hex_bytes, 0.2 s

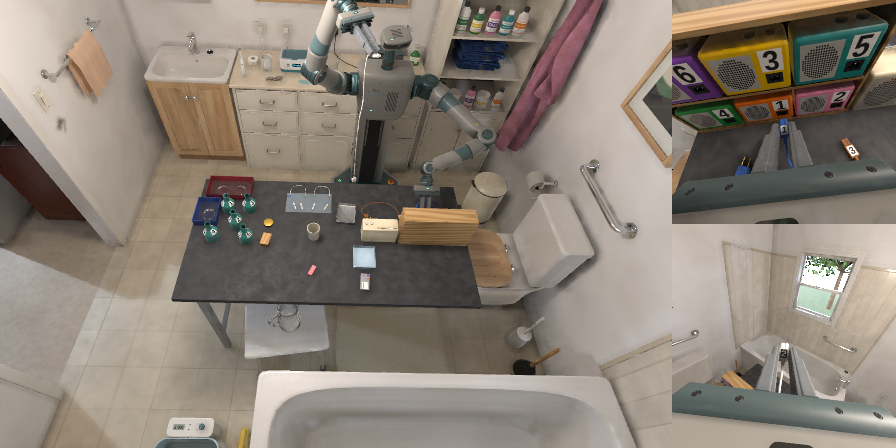R 162 688 1266, 47 35 -81, -86 0 -50, 17. L 534 1535 1182, -1 67 -74, -100 0 1, 17. Base. Camera 1592, 3 81 59, 100 -4 0

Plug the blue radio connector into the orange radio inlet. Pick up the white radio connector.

800800800800800800FFF8007FE8358027F57FEFFF800800800
